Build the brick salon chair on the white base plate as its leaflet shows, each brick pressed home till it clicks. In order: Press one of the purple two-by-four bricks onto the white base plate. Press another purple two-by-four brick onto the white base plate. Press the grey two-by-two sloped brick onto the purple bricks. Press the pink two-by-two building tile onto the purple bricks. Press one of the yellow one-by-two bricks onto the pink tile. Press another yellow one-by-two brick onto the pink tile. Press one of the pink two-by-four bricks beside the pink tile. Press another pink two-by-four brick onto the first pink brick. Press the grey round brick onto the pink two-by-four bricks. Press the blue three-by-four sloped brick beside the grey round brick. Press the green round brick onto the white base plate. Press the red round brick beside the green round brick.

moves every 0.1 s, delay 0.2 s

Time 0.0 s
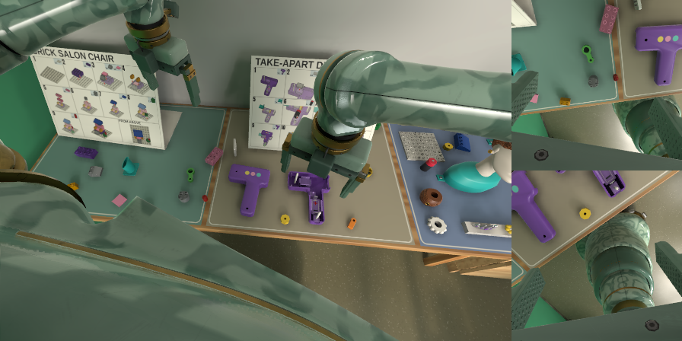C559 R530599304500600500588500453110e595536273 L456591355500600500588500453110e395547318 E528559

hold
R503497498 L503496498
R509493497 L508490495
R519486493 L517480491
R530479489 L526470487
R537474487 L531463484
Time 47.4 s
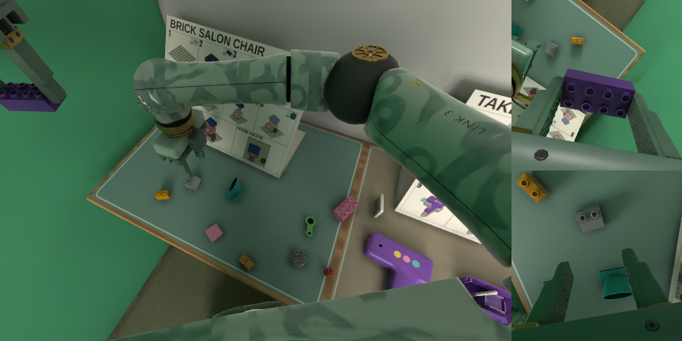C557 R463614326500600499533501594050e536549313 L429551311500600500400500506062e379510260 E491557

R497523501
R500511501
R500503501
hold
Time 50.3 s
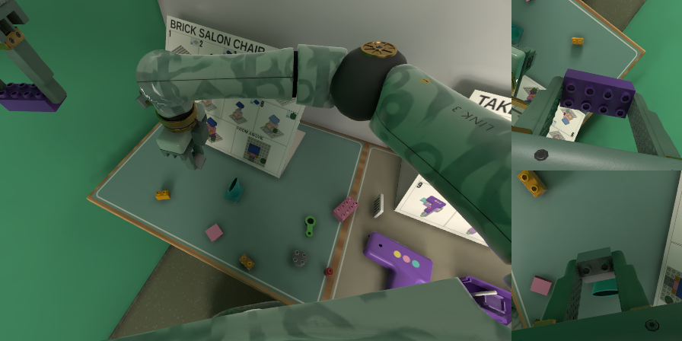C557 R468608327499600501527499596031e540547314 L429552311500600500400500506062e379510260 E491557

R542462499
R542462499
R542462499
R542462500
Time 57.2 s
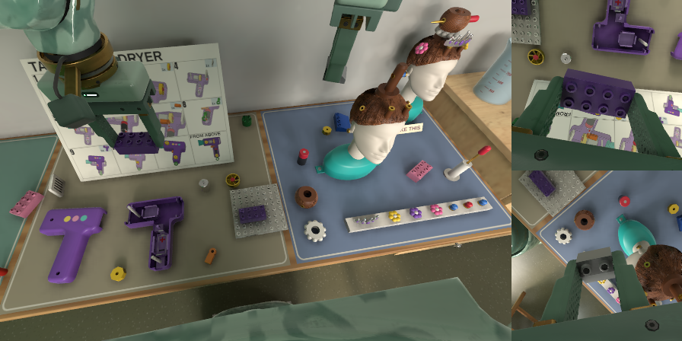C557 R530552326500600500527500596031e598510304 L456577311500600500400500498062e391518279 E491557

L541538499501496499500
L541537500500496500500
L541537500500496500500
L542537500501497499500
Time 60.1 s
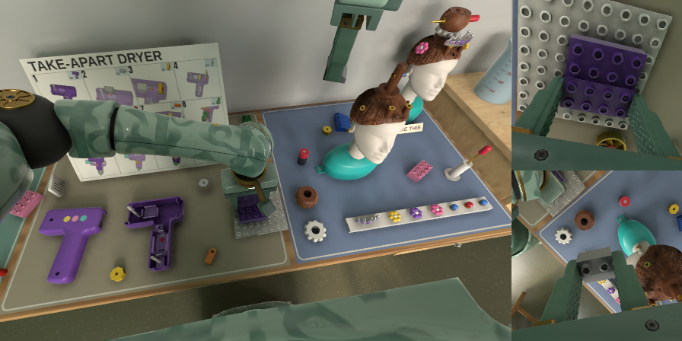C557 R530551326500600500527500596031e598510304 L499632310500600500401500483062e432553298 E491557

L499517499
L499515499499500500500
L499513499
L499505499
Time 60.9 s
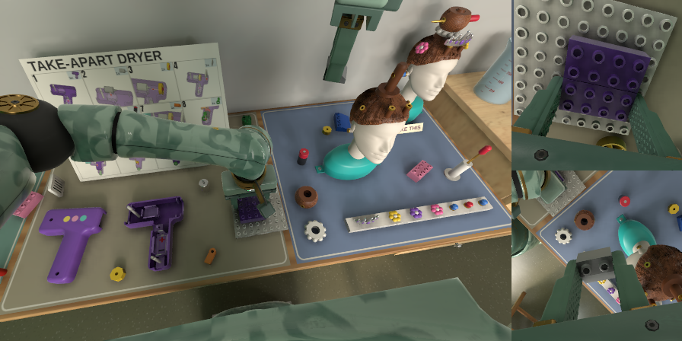C557 R530551326500600500527500596031e598510304 L499634310500600500401500483063e432554297 E491557

L500499500
L500499500500500500510
R503500499 L500499500500500500508
R506500498 L500498499
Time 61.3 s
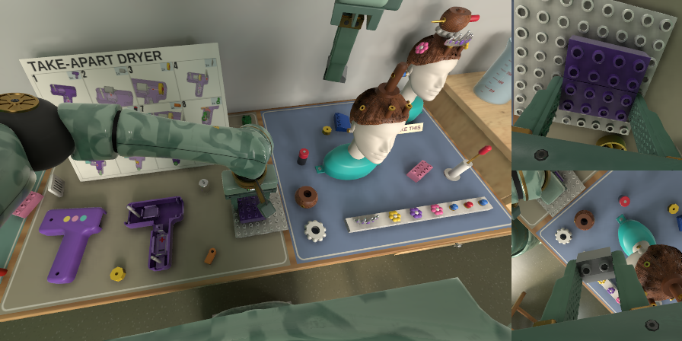C557 R530551326500600500527500596031e598510304 L499634310500600500401500483063e432554298 E491557

R507500497 L500492499
R507500497 L500483500
L500471500
L500464500
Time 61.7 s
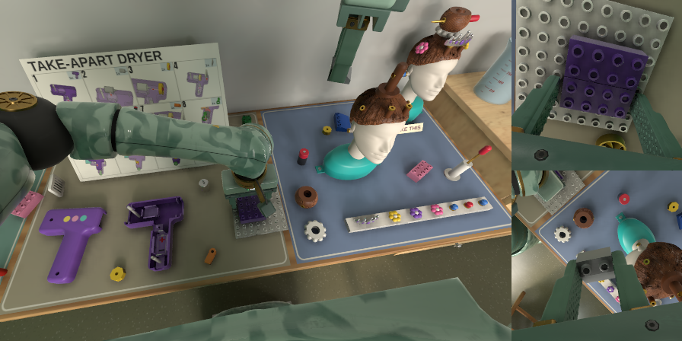C557 R532551326499600500527500596031e600511303 L499632310500600500401500483071e432553298 E491557

L500468499
L500477499
L500488500
L500496500
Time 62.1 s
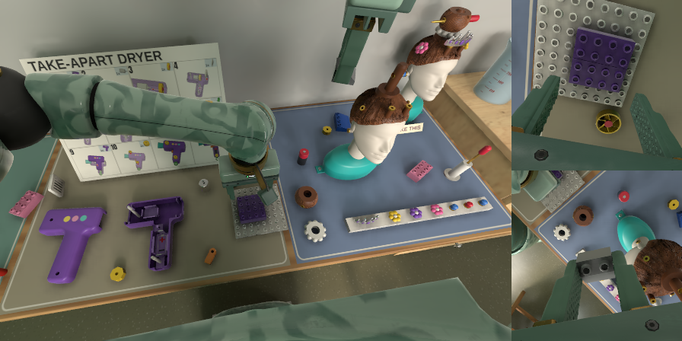C557 R533551325500600500527500596031e601511302 L499619310500600500401500484071e430544299 E491557

hold
L500500499500500500479
hold
hold
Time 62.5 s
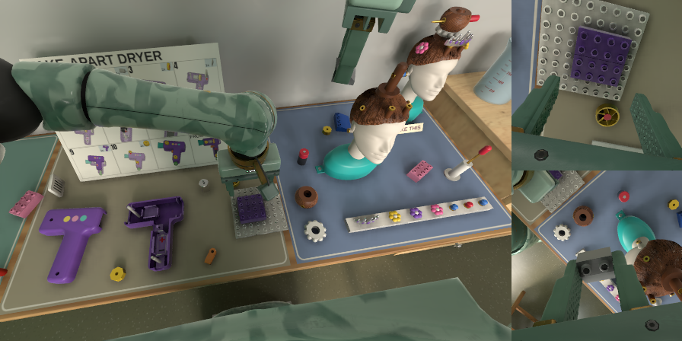C557 R533552325500600500527500596031e601511302 L499616310500600500401500484071e430542299 E491557

hold
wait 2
B499502500
B495509500
B490520501
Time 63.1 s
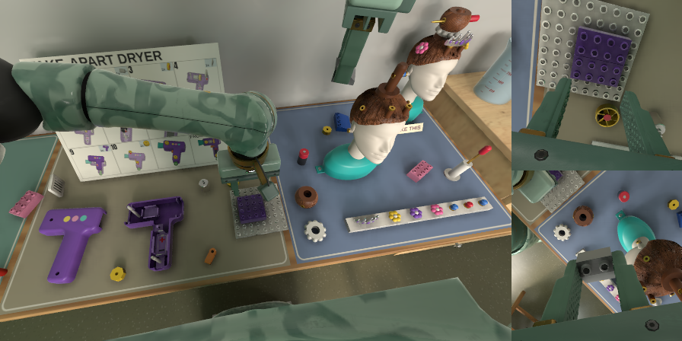C557 R533552325500600500527500596031e601511302 L499616310500600500401500484050e430542299 E491557

B484530501
B480537501
B477542501
B476544501
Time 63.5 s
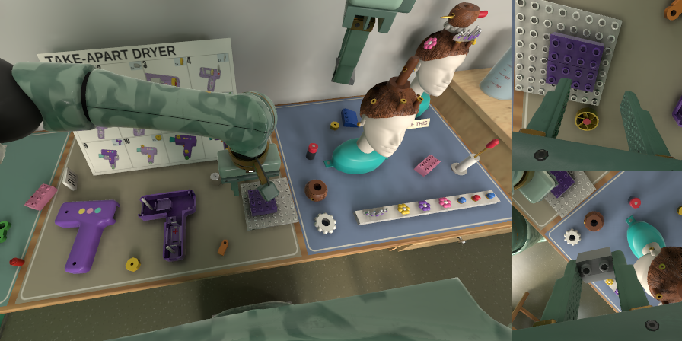C557 R533552325499600500527500596031e603511304 L499616310500600499401500484050e432542300 E491557

B476544501
B478542502
B481537502
B484530501
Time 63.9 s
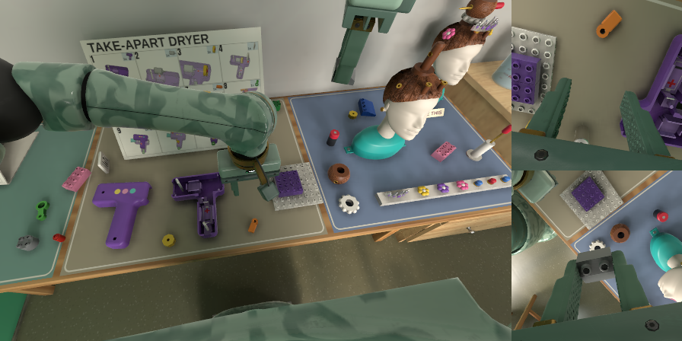C557 R533551325500600500527500596031e603511304 L499616310500600500401500484050e433542301 E491557

R502500501 B489521500
B494510500
hold
hold
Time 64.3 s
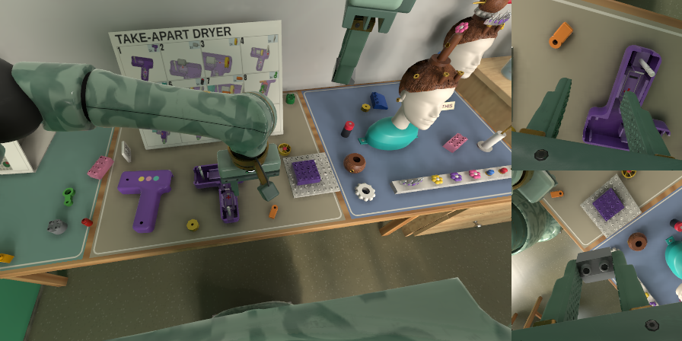C557 R533551326500600500527500596031e602511303 L499616310500600500401500484050e431542300 E491557

hold
hold
hold
hold
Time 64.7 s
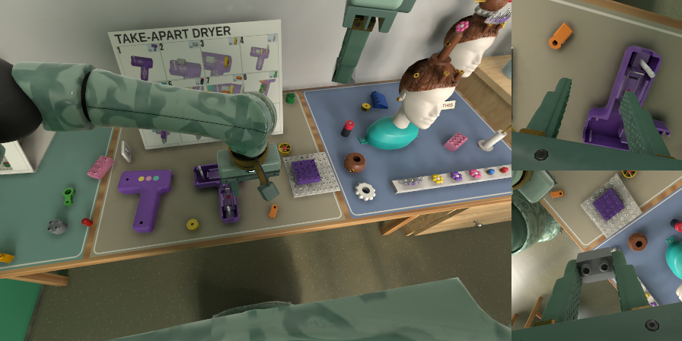C557 R533551325500600500527500596031e601511302 L499616310500600500401500484050e430542299 E491557

L492500498500498500500
L481499496500497500500
L466499494500494500500
L454500491500492500500
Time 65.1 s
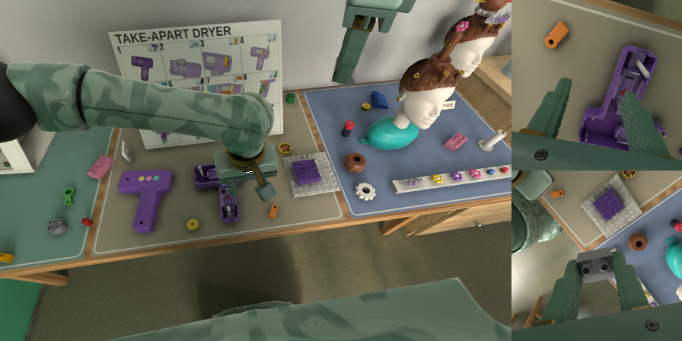C557 R533552325499600500527500596031e601511302 L497616309500600500402500482050e429542299 E491557

L447500490500490500500
L446500490500490500500
L445500490500490500500
L444500489499490501500
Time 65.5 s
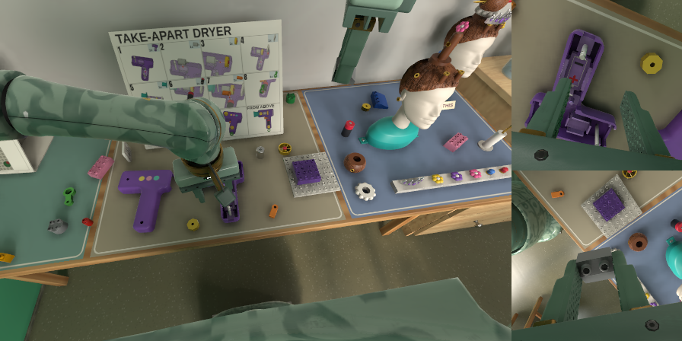C557 R533551325499600500527500596031e601511302 L477616306500600500405500470050e412540294 E491557

L444499489499490501500
L445500489500490500500
L445500490500489500500
L445500490499489501500
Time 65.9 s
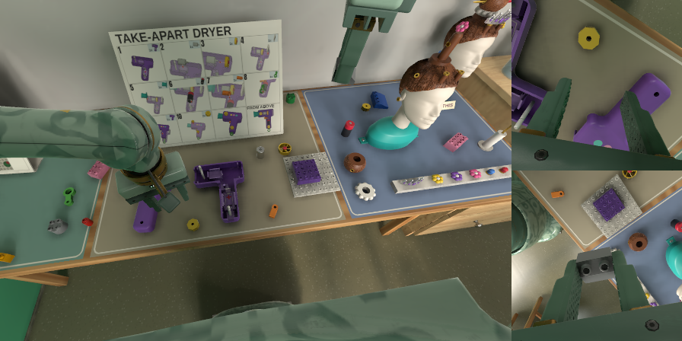C557 R533551325499600500527500596031e601511302 L454616302500600500410500456050e391539281 E491557

L445499490499490501500
L445500490500490501500
L444500489500490500500
L444500489500490500500
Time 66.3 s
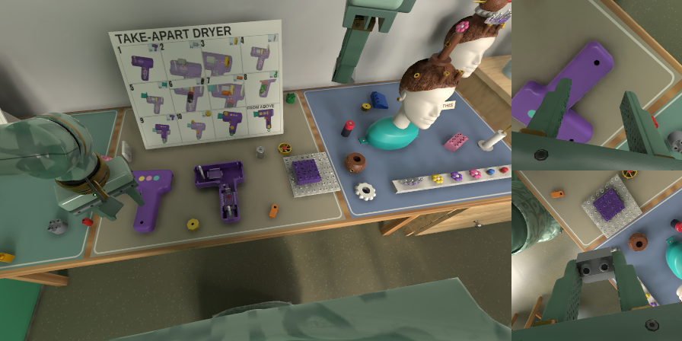C557 R533551325499600500527500596031e601511302 L430616299500600500418500443050e375538262 E491557

L445500490500490501500
L446500490500490501500
L445499490500490501500
L445499490500490501500
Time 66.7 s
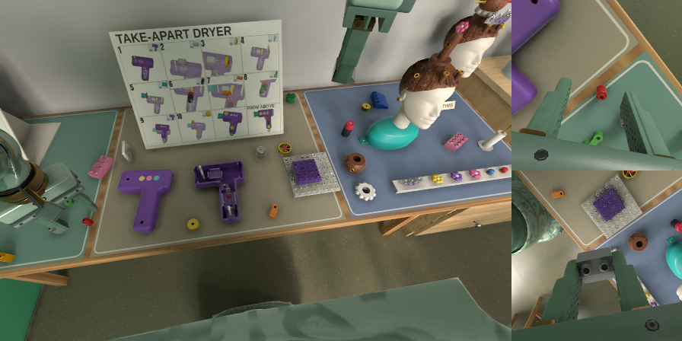C557 R533551326500600500527500596031e601511302 L407617295500600500427500431050e366539241 E491557

L445500490500490500500
L445500490500490500500
L446499490500489501500
L446499490500489501500
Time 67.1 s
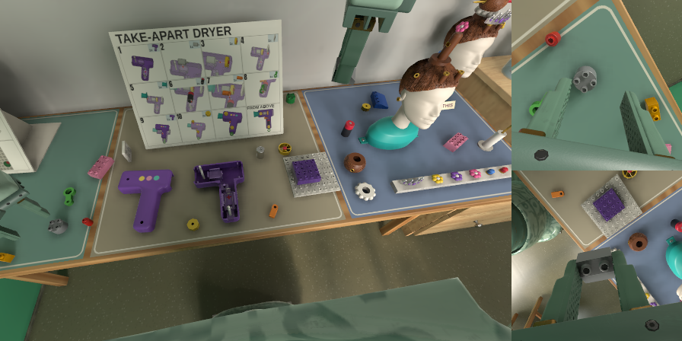C557 R533551326500600500527500596031e601511302 L383616291501600500439501421050e364539225 E491557

L445500490500490501500
L445500490500490501500
L445500489500490501500
L447501490500490500500
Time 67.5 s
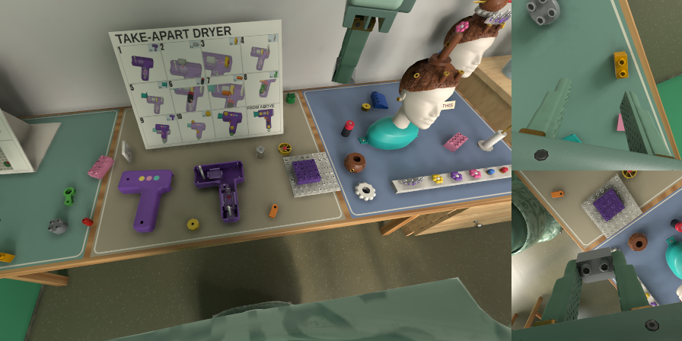C557 R533551326500600500527500596031e601511302 L359616287500600500451500413050e364539218 E491557

L453511492500492500500
L463522494500493501500
L479524496
L493520499
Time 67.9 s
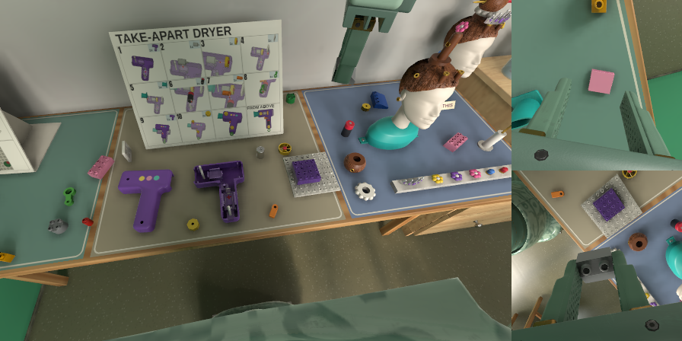C557 R533551326500600500527500596031e601511302 L338620283501600500464500407050e364539219 E491557

L500512500
L501504500
hold
hold
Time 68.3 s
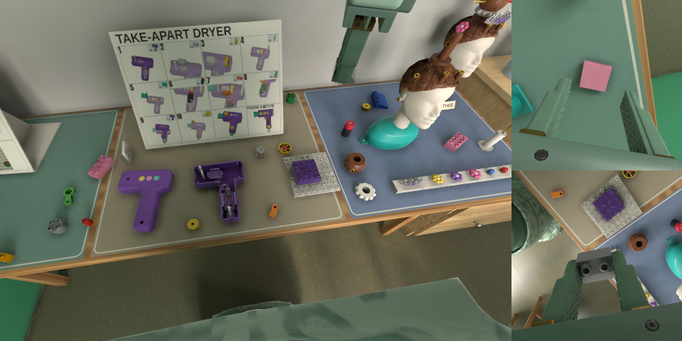C557 R533551325500600500527500596031e601511302 L334627282500600500466500406050e364541224 E491557

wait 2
L500504500
L501509501
L501515501500499500500
L501518501
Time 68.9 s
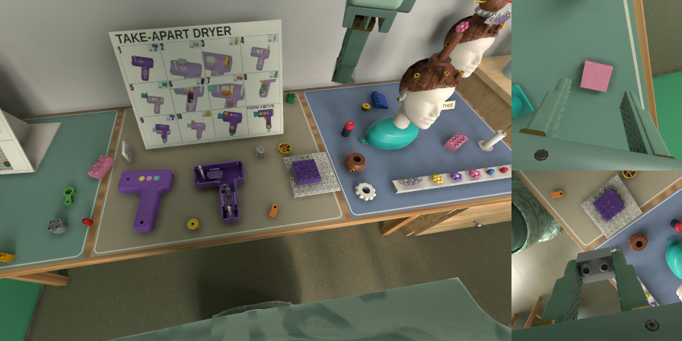C557 R533551326500600500527500596031e601511302 L334628282500600500466500406050e364541224 E491557

L500516500
L500512499
L500506499
hold
